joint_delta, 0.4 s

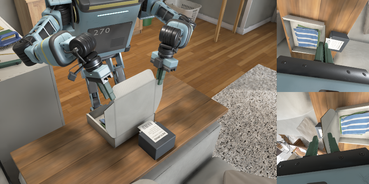R joints 105 39 -61 83 77 -85 -67, 647 -229 285, 36 27 -89, -88 -21 -42, 28. L joints 105 11 -65 70 76 -97 -22, 595 24 239, 6 -19 -98, 97 23 1, 2. Torso joints 425. Base. Camera 1324 -477 866, -69 38 -62, 46 89 3

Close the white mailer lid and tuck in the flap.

R571369464204554343388500 L499501501501501501500501 B500500500
